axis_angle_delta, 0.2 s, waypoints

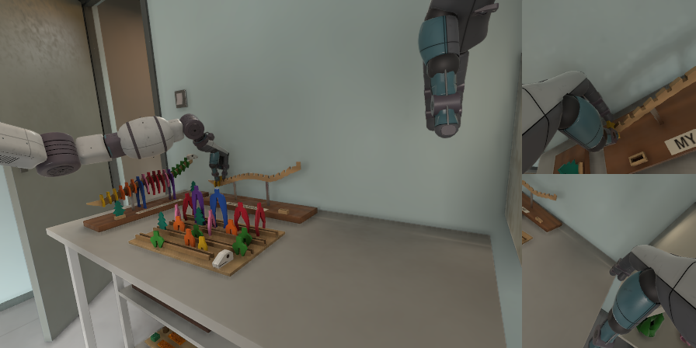R 518 -620 326, 0 0 -100, 100 0 0, 119, tips 21 -14 152, 30 130 154, 6 130 155. L 998 159 121, 2 4 -100, -100 5 -2, 5, tips 21 -40 153, 24 -76 155, 9 -55 79. Base. Camera 90 -601 338, 84 51 -18, 51 -86 -6

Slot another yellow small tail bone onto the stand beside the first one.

right position: 0.0 0.0 0.0
left position: 0.0 0.0 0.5; gripper: 1.7; thumb: 0.0 1.0 0.0; index: -0.1 -0.7 0.0; middle: 0.0 0.1 0.7
base: 0.0 0.0 0.0
